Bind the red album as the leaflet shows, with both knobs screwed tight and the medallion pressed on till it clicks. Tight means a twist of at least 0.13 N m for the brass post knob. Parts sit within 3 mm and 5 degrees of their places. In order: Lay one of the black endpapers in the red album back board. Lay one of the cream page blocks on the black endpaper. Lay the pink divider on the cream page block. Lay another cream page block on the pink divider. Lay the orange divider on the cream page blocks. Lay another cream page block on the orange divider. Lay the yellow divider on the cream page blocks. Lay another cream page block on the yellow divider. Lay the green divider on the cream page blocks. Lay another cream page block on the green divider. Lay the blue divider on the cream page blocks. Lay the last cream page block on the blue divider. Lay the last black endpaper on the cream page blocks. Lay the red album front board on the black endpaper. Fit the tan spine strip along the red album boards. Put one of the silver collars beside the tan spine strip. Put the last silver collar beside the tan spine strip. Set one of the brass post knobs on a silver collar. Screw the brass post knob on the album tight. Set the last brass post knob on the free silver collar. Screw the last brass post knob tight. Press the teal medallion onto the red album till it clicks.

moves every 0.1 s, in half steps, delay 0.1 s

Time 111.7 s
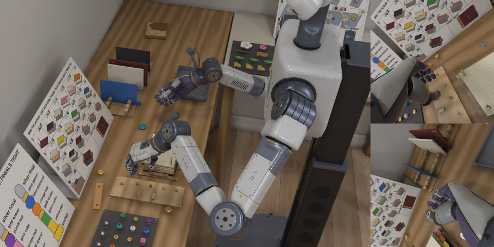C541 R491798632422526442466559573009t515535624i521558625m504558625r487558621l473561609e612802651 L480805546500600500598500482031t515476625i521430626m504430626r488430622l472428610e544775470

R483510531543548518500e494506475
R480514528543548514500e471506481
R472516528543552508500e450508472
R468520527544552504500e438510451
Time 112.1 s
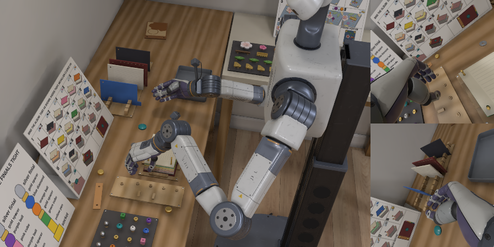C541 R487800639407528478487532594008t515536624i521558625m504558625r487558621l473561609e612803646 L480805546500600500598500482031t515476625i521430626m504430626r488430622l472428610e544775470

R463522529542552500500e429508438
R463522529540548499500
R463516529532538499500
R470512526522526498500
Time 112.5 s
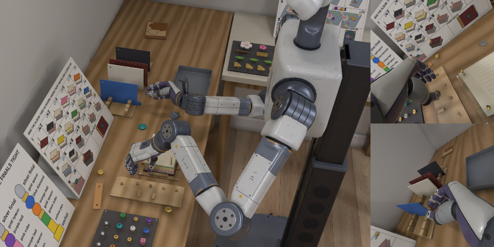C541 R479804647406528520522502598008t515536624i521558625m504558625r487558621l473561609e596805635 L480805546500600500598500482031t515476625i521430626m504430626r488430622l472428610e544775470

R483506517512514499500
hold
R500500502
R500500500
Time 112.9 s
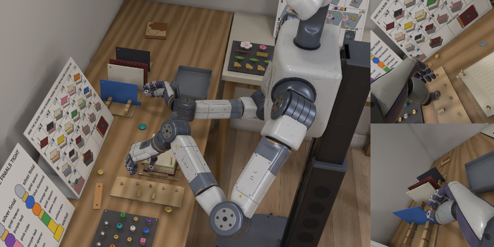C541 R477805650408527528528497596008t515536624i521558625m504558625r487558621l473561609e592804634 L480805546500600500598500482031t515476625i521430626m504430626r488430622l472428610e544775470

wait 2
R492500501
R482502502
R469504505
R463504507
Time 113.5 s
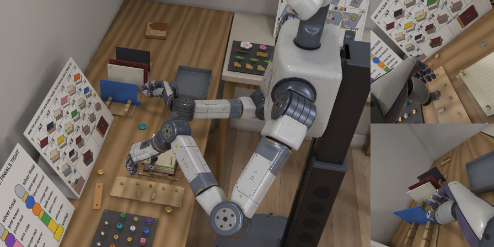C541 R475805650408527527528497596008t515536624i521558625m504558625r487558621l473561609e591804634 L480805546500600500598500482031t515476625i521430626m504430626r488430622l472428610e544775470

R465502507
R472502504r500499500l500498500
R484502503t501505499i500498500m500499500
Rt500504500i500496500m500496500r500496500l500495500
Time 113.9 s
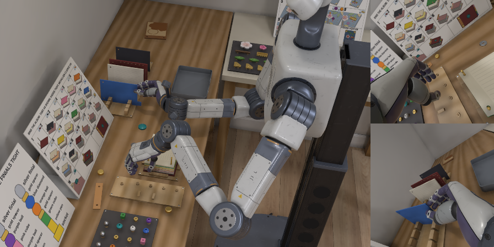C541 R469806651408527528528497596008t515536624i521558625m504558625r488558621l473561609e585803633 L480805546500600500598500482031t515476625i521430626m504430626r488430622l472428610e544775470

Rt500504500i500495500m500495500r500496500l500495500
Rt500503500i500495500m500495500r500496500l500495500
Rt500499500i500496500m501500500r500494500l500495500
Rt501509497i500496498m501499499
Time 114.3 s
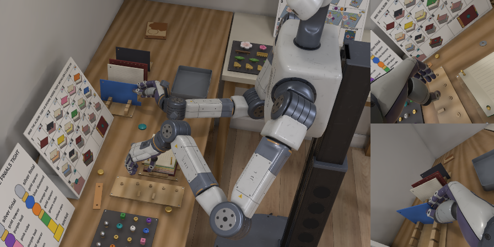C541 R468806652408527527528497596001t515539625i521554626m504554626r487554621l473555609e584803633 L480805546500600500598500482031t515476625i521430626m504430626r488430622l472428610e544775470

Rt502518493i499493496m500497497r500498499
Rt502524489i499491495m500495497r501496498
R500494498t502522491
R500484498i500489496m501494498r501496498l500499500
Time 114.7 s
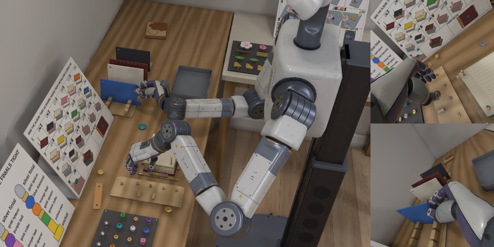C541 R468806652408527528528497596000t515541624i521554625m504554625r487553622l473552609e584803633 L480805546500600500598500482031t515476625i521430626m504430626r488430622l472428610e544775470

R504456498t502519492
R508426499e492498519
R520392496t502520491m500494497e479492556
R529372494498500500500e467484581
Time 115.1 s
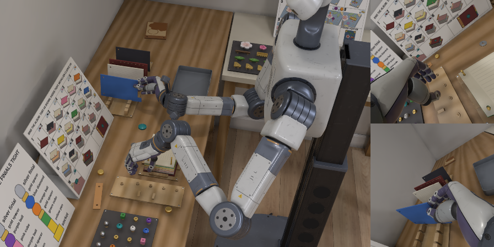C541 R469798651408527527528497596000t516541624i522554625m505554625r487552621l473551609e584803634 L480805546500600500598500482031t515476625i521430626m504430626r488430622l472428610e544775470

R535374491494496499500e463478577
R533394487488490499500i498488495r500499500e469480554
R528430474474480500500e492492525
R525466466460470501500e508498523
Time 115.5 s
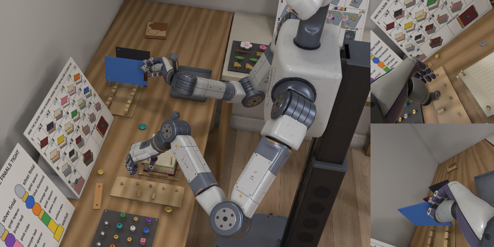C541 R475775649407528524525501597000t516542624i522554626m504553625r488551621l473551609e578799647 L480805546500600500598500482031t515476625i521430626m504430626r488430622l472428610e544775470

R522490460450464500500e520500528
R520500460448462500500e526502524
R520504460446462499500t500519492i499487494r500499500e531506511
R520506460448462496500
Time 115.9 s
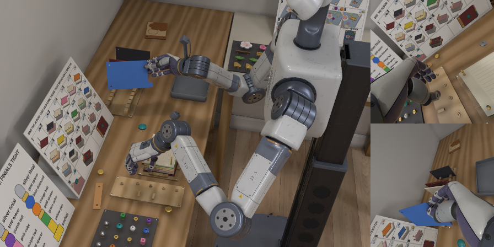C541 R479771641405531493504531595000t516542623i521555626m504554625r488551621l473551609e581799652 L480805546500600500598500482031t515476625i521430626m504430626r488430622l472428610e544775470

R517508461451460488500
R513510463453458482500
R511514465456456476500
R511516467458456472500e487492513
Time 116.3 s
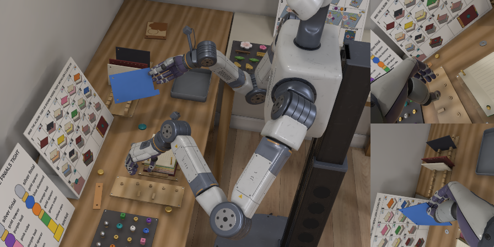C541 R483772632414529459484561578000t516542623i520555625m504554625r488550621l473551609e585800652 L480805546500600500598500482031t515476625i521430626m504430626r488430622l472428610e544775470

R511516467458456472500e481492512
R511516465458456472500e479492508
R512522459460454473500e477492506
R510532451464452471500e480486526
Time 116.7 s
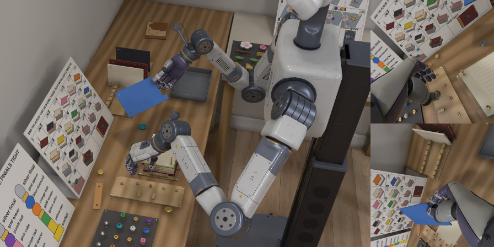C541 R486776624435527429478583551000t516542623i520555625m504554625r488550621l473551609e582799654 L480805546500600500598500482031t515476625i521430626m504430626r488430622l472428610e544775470

R509550439473450468500e476484526
R508564430481448468500
R509574420485442469500
R509576418486444471500e456482502
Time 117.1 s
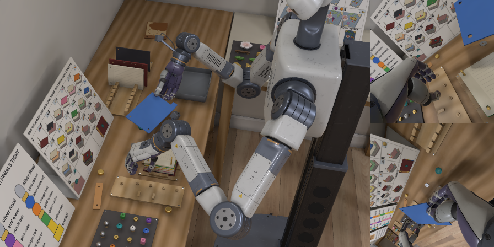C541 R489784612467520408484595527000t516542623i520555625m504554625r488550621l473551609e577797657 L480805546500600500598500482031t515476625i521430626m504430626r488430622l472428610e544775470

R506562434488454475500e457480506
R504548454492468481500
R504526476495482490500t499518492
R503510490
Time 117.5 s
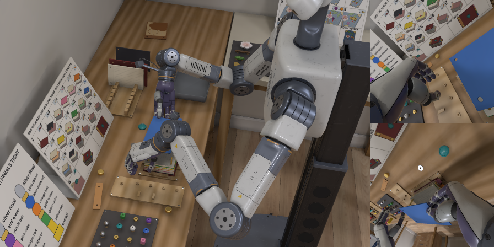C541 R492796598502514401494599514000t516542623i520555625m504554625r488550621l473551609e569794656 L480805546500600500598500482031t515476625i521430626m504430626r488430622l472428610e544775470

R500500498502498500500
hold
hold
R500508502
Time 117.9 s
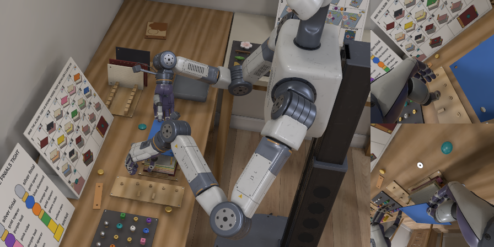C541 R492797597505514401495599514000t515542623i520555625m504554625r488550621l473551609e568793656 L480805546500600500598500482031t515476625i521430626m504430626r488430622l472428610e544775470

R500516504502498500500
R499522506502496502500
R499520506504494502500
R500520504
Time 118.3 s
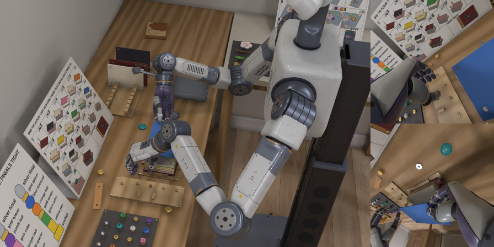C541 R492800598507515401494599515000t515542623i520555625m504554625r488550621l473551609e568793656 L480805546500600500598500482031t515476625i521430626m504430626r488430622l472428610e544775470

R500520502
R500520500
R500516500
hold
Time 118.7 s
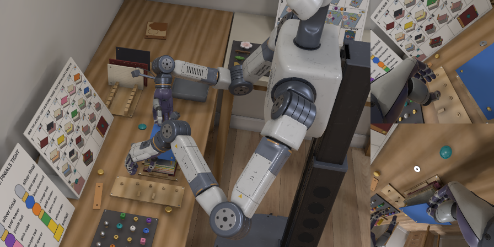C541 R492804598508517402494598516000t515542623i520555625m504554625r488550621l473551609e569793656 L480805546500600500598500482031t515476625i521430626m504430626r488430622l472428610e544775470

hold
R500500500
hold
hold
R500508500
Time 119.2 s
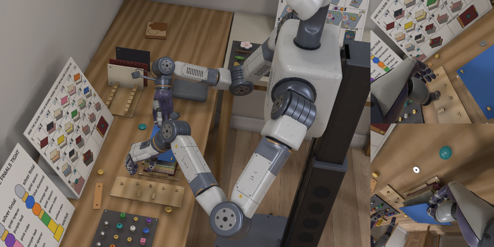C541 R492805598508517402494598516000t515542623i520555625m504554625r488550621l473551609e569794656 L480805546500600500598500482031t515476625i521430626m504430626r488430622l472428610e544775470

R500514500t499513495i500490496m500495498
R500516500504500496500t500505498i500497499m500498499
R500514498509500493500t500499500i500501500m500501500r500501500l500501500
R498508498517500487500t500497500i499504500m500503500r500504500l500504500
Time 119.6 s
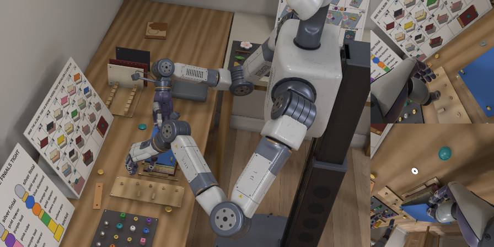C541 R492807598509518402495598518000t515541624i521555625m504554625r488550621l473551609e570794656 L480805546500600500598500482031t515476625i521430626m504430626r488430622l472428610e544775470

R498504500525500484500t500500499i500501500m500501500r500501500l500501500
R501498510523500484500t500499500i500502500m500502500r500503500l500503500e471480512
R504498522517500489500t500498500m500502500r500502500l500502500e484482527
R506490545504500494500r500503500e499478554
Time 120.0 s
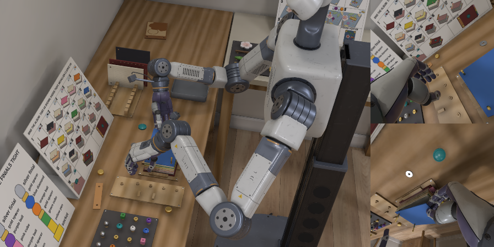C541 R492809599511531405504595531003t516539623i520558625m504557625r488553621l473554609e565791656 L480805546500600500598500482031t515476625i521430626m504430626r488430622l472428610e544775470

R507480563494502501500i500501500e514476573
R508472573489510513500t500498500r500505500l500507500e542486574
R510470571488520525500t500498501m500501500
R511474561493530536500t500498501r500504501
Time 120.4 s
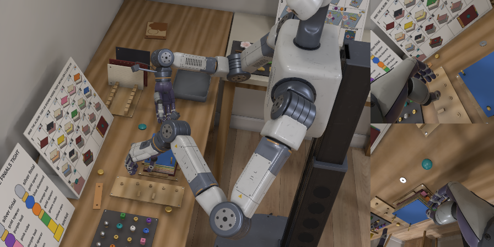C541 R493805611505528404502596528007t515537624i521559625m504559625r488557621l473559609e567787668 L480805546500600500598500482031t515476625i521430626m504430626r488430622l472428610e544775470

R512480553498538544500t500498501
R510484549502542548500
R510486547502544548500t500499500
R510486547502544548500
